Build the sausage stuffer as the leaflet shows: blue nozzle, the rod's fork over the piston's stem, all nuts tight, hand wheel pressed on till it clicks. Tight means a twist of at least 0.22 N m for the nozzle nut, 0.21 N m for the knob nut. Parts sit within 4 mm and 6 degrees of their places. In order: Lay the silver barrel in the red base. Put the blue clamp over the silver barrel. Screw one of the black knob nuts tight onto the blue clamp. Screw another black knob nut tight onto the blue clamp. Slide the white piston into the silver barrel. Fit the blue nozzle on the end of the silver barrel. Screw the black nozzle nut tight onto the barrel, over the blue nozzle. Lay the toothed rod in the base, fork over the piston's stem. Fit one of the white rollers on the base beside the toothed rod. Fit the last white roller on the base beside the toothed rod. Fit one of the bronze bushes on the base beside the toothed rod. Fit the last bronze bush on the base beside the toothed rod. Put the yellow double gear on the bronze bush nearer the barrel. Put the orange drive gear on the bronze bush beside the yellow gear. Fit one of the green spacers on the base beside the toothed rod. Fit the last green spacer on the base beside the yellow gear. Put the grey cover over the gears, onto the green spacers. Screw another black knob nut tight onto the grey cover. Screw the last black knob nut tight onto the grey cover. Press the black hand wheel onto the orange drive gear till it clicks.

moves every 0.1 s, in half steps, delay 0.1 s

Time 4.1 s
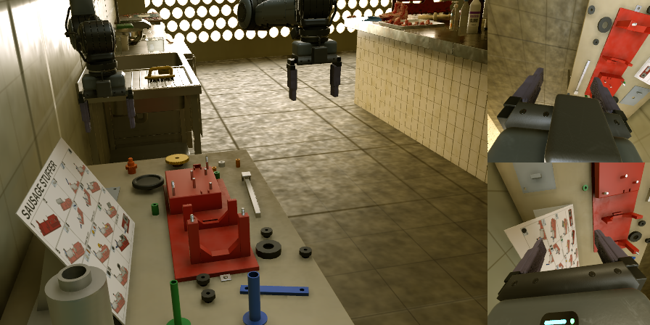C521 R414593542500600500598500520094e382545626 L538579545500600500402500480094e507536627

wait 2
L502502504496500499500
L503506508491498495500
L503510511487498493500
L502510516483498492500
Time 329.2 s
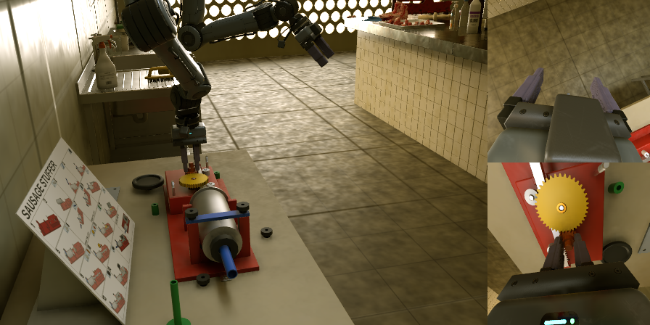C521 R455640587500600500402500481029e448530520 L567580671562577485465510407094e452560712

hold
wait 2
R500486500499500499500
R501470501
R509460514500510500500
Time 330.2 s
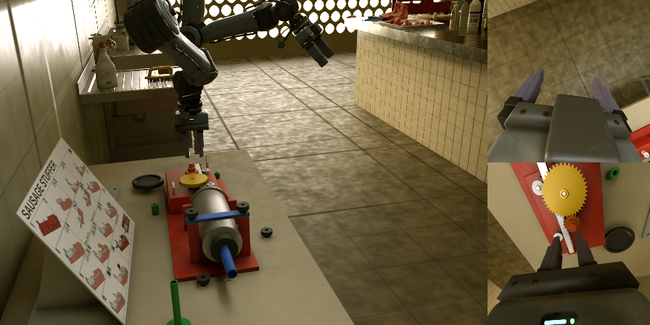C521 R459631596501600499400501497029e451534526 L567580670562577485465510407094e452560713

R533504567500536500500
R533506564500536500500
R529510560500536500500
R526520554500534500500
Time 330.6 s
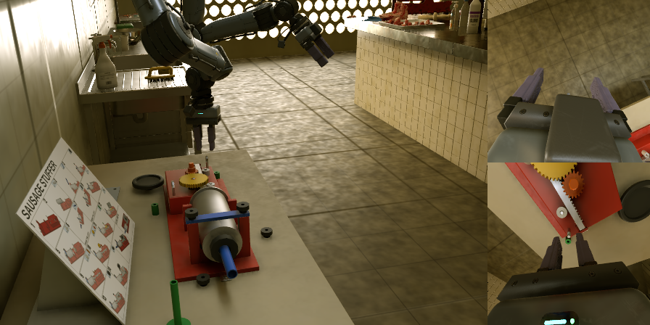C521 R466632610500600499403501525029e455543539 L567580671562577485465510407094e452560713

R523532546500534500504
R517550532500536500500
R510564518500532500500
R504558507501520499500e498508517
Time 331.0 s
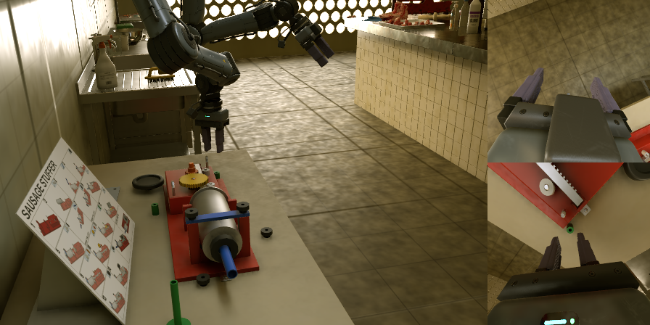C521 R471643619500600499415500552033e454549549 L567580671562577485465510407094e452560713

R502540504501510499500
R503520500
hold
hold
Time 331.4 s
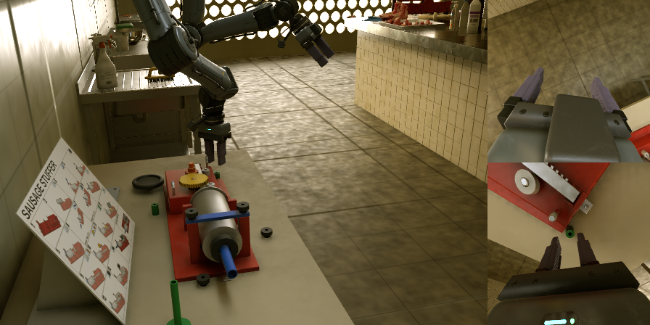C521 R471649620500600499417500556033e455549550 L567580671562577485465510407094e452560713

hold
R500518500
R500536500
R499540501
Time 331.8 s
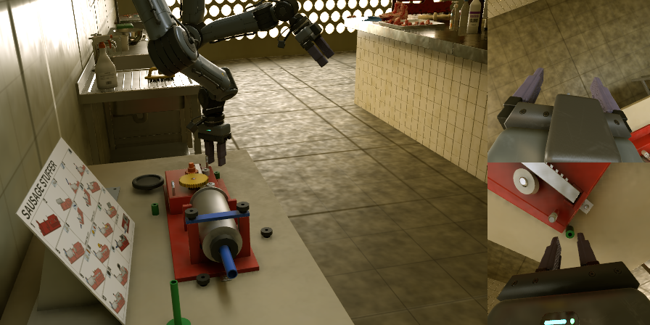C521 R471652620500600499417500556033e455550551 L567580670562577485465510407094e452560712

R499538501
R501530499
R501522499
R500512500
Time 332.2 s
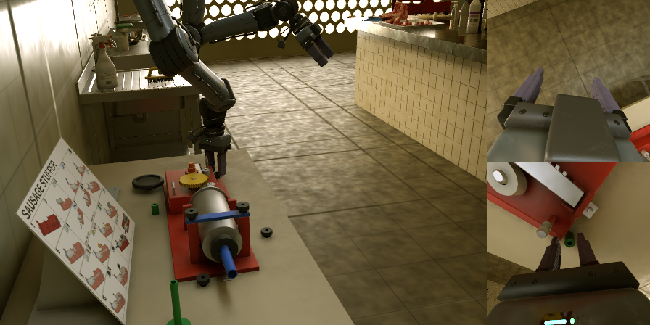C521 R471660620500600499417500556033e455551554 L567580671562577485465510407094e452560713

hold
hold
R501500499500500500474
hold
hold
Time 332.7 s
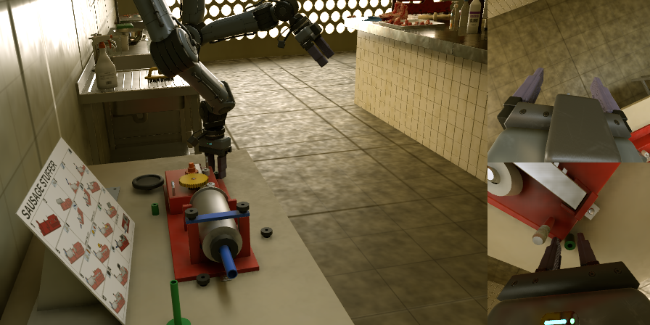C521 R471660620500600500417500556033e455551554 L567580671562577485465510407094e452560712

hold
hold
hold
hold
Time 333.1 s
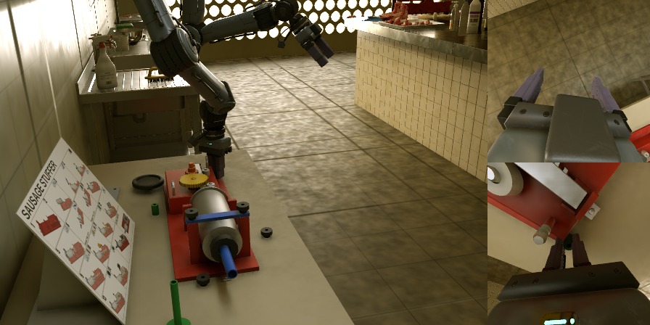C521 R471660620500600500417500556017e455551554 L567580671562577485465510407094e452560712

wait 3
R500484500
R500464500500498500500
R500442497499486499500e511486477
R498424496500472500500e518480473
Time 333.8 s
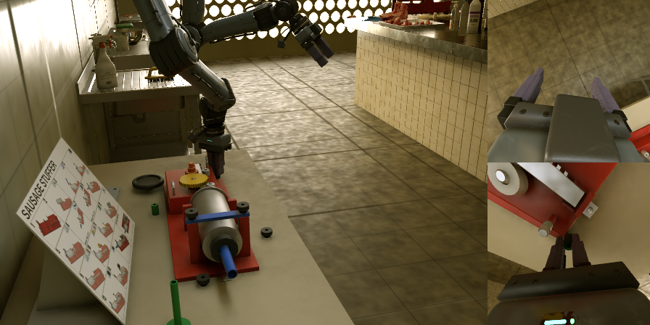C521 R471653620501600499414501552017e455549551 L567580671562577485465510407094e452560712

R500412494499460501500e522478474
R497406492499448501500e528476479
R492410485499442501500e529472478
R486424474499440501500e525470474
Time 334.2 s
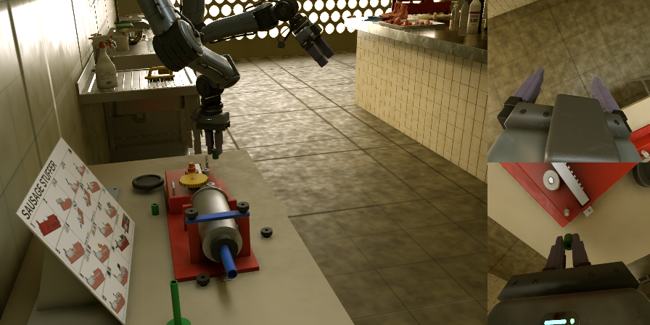C521 R470633618501600500402501518017e461543545 L567580671563577485465510407094e452560712

R475458454499442501500e509468456
R468494440499450501500
R477516457499468501500
R491524483
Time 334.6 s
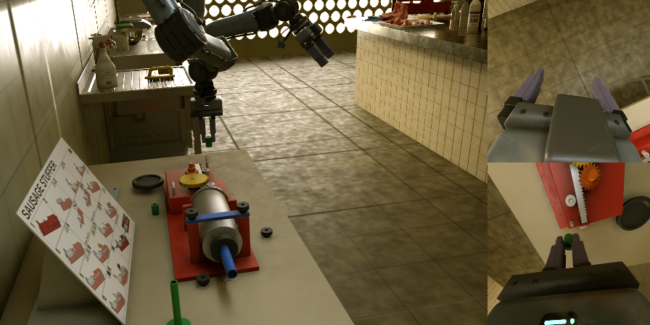C521 R466628608501600499401500484017e460537536 L567580670562577485465510407094e452560712

R499518499
R499506499500498500500
hold
hold
